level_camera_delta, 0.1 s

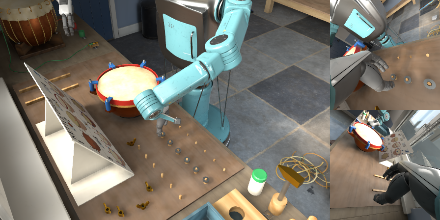R -413 579 1185, 0 100 0, 12 0 -99, 60, tips 15 9 124, 21 84 125, 4 84 125. L -17 733 728, 0 100 0, -18 0 -98, 42, tips 15 -19 124, 24 -75 125, 7 -75 126. Base. Camera 790, -1 67 75, 100 1 0

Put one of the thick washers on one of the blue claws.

R500500500500500500501t500500500i500499500m500500500 L502517500500500500490t500495500i500504500m500506500 B500500500
